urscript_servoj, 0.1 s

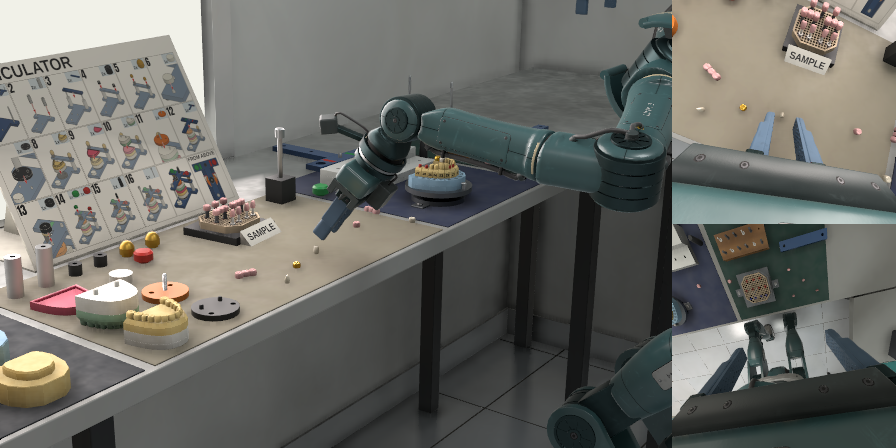R joints 143 38 -103 109 -44 97 -111, 325 -136 291, 0 0 -100, 0 -100 0, 110. L joints 123 112 -117 106 -105 62 9, 386 583 44, 56 11 -82, 20 -98 0, 27. Torso joints 271. Base. Camera -544 1789 553, 57 -76 -31, -80 -61 0
servoj([2.4974, 0.6716, -1.7896, 1.9046, -0.7757, 1.7013, -1.9345]) # right
rq_move(0) # right
servoj([2.1475, 1.9512, -2.0499, 1.8547, -1.8413, 1.0828, 0.1615]) # left
rq_move(192) # left
set_torso([0.271])
set_base([0.000, 0.000, 0.0000])

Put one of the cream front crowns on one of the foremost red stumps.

servoj([2.1409, 1.9098, -2.1024, 1.7934, -1.8049, 1.0131, 0.1077]) # left
rq_move(218) # left
